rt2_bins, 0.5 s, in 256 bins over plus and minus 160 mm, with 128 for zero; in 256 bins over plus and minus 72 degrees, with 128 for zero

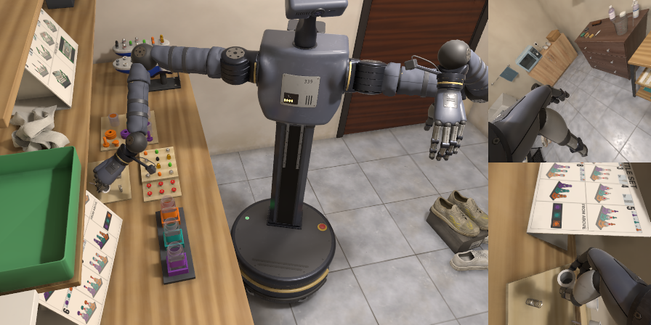R 367 -656 76, -18 -49 -85, 92 -39 3, 16, tips 15 25 124, 15 67 125, 6 44 67, -10 40 60, -21 39 54. L 421 354 471, 0 0 -100, -100 0 0, 96, tips 15 12 123, 21 -106 124, 4 -106 125, -13 -107 122, -28 -104 102. Base. Camera 1352 -10 1184, -73 -10 -68, -15 99 1

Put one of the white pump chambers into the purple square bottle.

0 116 187 196 153 114 145 252 128 128 128 128 128 128 128 129 125 128 128 127 128 129 127 128 128 128 128 128 128 0 128 128 128 128 128 128 128 128 128 128 128 128 128 128 128 128 128 128
